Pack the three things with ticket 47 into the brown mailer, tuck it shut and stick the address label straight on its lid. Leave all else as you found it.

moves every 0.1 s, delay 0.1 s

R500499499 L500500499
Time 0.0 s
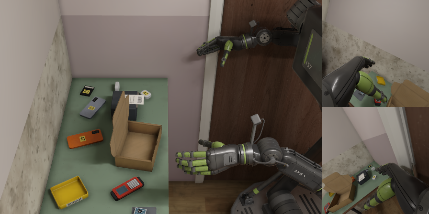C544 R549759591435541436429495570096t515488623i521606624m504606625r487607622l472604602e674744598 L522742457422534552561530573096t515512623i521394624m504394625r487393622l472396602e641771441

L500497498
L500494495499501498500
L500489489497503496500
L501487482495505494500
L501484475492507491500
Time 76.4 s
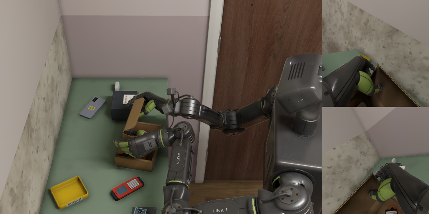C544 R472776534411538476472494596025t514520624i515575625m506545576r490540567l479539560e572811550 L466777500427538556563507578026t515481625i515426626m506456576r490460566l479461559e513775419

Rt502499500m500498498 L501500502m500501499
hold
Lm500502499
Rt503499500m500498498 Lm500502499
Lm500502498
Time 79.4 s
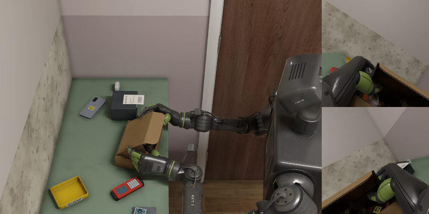C544 R484787530414515450449462577034t515513624i515580625m506543575r490540567l479539560e605819554 L478788499440513579576539551025t515481625i515425625m507457574r490460566l479461559e525795399

R501494503500497491500i501504500 Li499504499
R501493503500496489500i501500500
R502494503500496489500 Li499504499
R502495502500497491500 Lm499500501
R502496502500498493500i500499500m500500499
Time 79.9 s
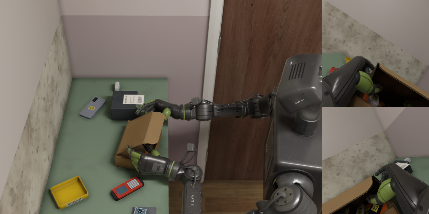C544 R485785532421528446439472574043t515507624i515587625m506543575r490540567l479539560e602808569 L478788499440513579576539551025t515481625i515425625m506457574r490460566l479461559e525795399

R504497503e500487514 Lm499499501
R508497505500499499500 Lm500499501
R515496509500500500500 Li500505500
R522494515500501500500
R523491520500503500500
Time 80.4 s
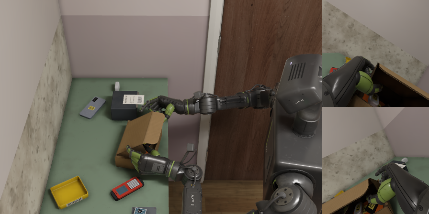C544 R490784535423532445437475574042t515507624i515586625m506543575r490540567l479539560e604802577 L478788499440513579576539551025t515481625i515425625m506456574r490460566l479461559e525795399

R521488524500505500500
R516482524502504499500
R510475519505501497500e508461525
R503472509508497494500e495450529
R497473498512493492500
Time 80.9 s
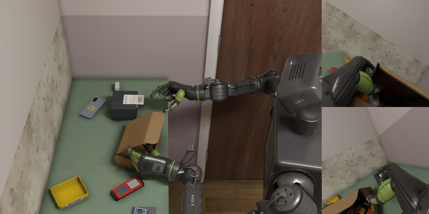C544 R498775547422537450439474575042t515507624i515586625m506543574r490540567l479539560e615789586 L478788499440513579576539551025t515481625i515426626m506456575r490460566l479461559e525795399

R495475491514491491500 Lm501500500
R494477489514491490500
R493479486513492490500 Li499504499
R491478482513491490500
R487478475513490489500 Lm500501500
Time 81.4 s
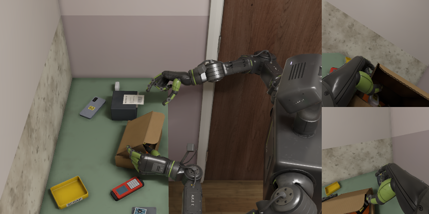C544 R496764542438561451425470558042t515507624i515586625m506543574r490540567l479539560e604770594 L478788499440513579576539551025t515481625i515426625m507456574r490460566l479461559e525795399

R483478468513491488500
R480480460513491488500
R478483455512491488500 Li500503499m499500500
R478491454512492488500
R481500457513493489500
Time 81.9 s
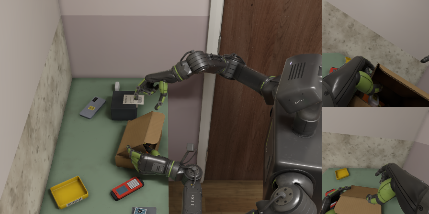C544 R487755523463583459410478538042t515507624i515586625m506543574r490540567l479539560e569767584 L477788499440513579576539551024t515481625i515427625m506457574r490460566l479461559e525795399

R485507463512494490500 Lm500500501
R488510470510495492500
R492510479507496494500 Li499502500
R496509488504498497500
R499506495 Li499501500
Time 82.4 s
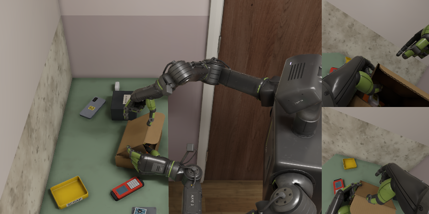C544 R480760507481594473404488526042t515507624i515586625m506543574r490540567l479539560e549760569 L477788499440513579577539551024t515481625i515427625m506457574r490460566l479461559e525795399

R500502498500500500500
hold
Li500502500
R501499500
R502501500
R504504500 Li499501500
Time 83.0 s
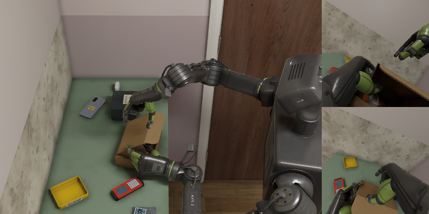C544 R480762507481594473404488525042t515507624i515586625m506543574r490540567l479539560e548761568 L478788499441513579577539551024t515481625i515426625m506457574r490460566l479461559e525795399

R508509499
R511514498
R511517498
R509516498
R507514498500499501500
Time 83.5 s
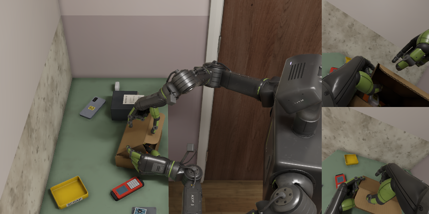C544 R484769506481594473404488526042t515507624i515586625m506543574r490540567l479539560e550765570 L478788499441513579577539551025t515481625i515426625m506456574r490460566l479461559e525795399

R505511499501499503500 Lt500502500i499500500
R504508499501500503500 L500500499499500498500t500512500i499488500
R503505499501500503500t499500500e504503503 L500498499499500497500i500486500
Re503499504 L500496498498501495500i500487500
R501500500500500501500 L501494496497503492500i501497500
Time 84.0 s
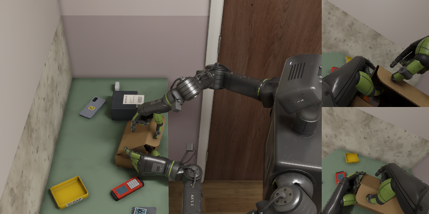C544 R486774506477594474404483524042t516508624i515586625m506543574r490540567l479539560e553769571 L477788499441516579578537550040t515491625i514414626m506457574r490460566l479461559e525795399

L502493495496504490500
Rt498500500 L502494495496504489500
L502496496497503491500i500501500
L501496497498502495500
L503497496499501497500
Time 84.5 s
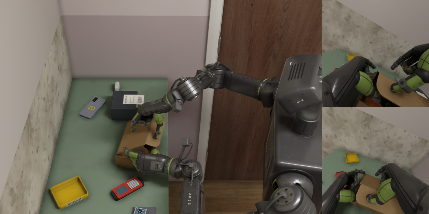C544 R485774506477594474405483525042t515507624i515586625m506543574r490540567l479539560e554768572 L478787497450530581586526543043t515493625i515413626m506457575r490460566l479461559e523791394

L506497492
Rt498500500 L511496485e502496485
L515494477e504495478
L514491470e506493472
L509489467t500499500i500501500e508491467
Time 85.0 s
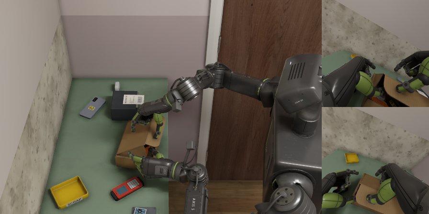C544 R485774506477594474405483525043t515507624i515586625m506543574r490540567l479539560e554768572 L483785489451532581587525542043t515493625i515413626m506457575r490460566l479461560e523789388

L500481471498502500500t500496500i500504500e504481469
L491472478496504499500e499472473
L480470493492507498500i500504500e491465485
L469473510489510496500t500497500i500504500e484461498
L463481523488512494500t500497500i500505500e480462511
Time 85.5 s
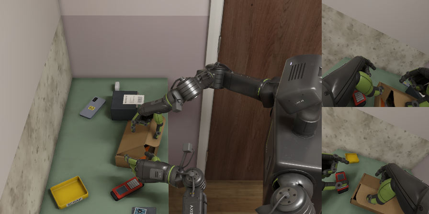C544 R486774506477594474405483525043t514507624i515586625m506543574r490540567l479539560e554768572 L479773479458540582591526534037t515489625i515418626m506457575r490460566l479461560e524777374

L461488531488513492500t500497500i500505500
L462498536489514491500t500497500i500505500
L464506538490513490500t500496500i500506500
Rt500500499 L468516537489512489500t500496500i500506500
L473523536489512489500t500496500i500506500e486479543
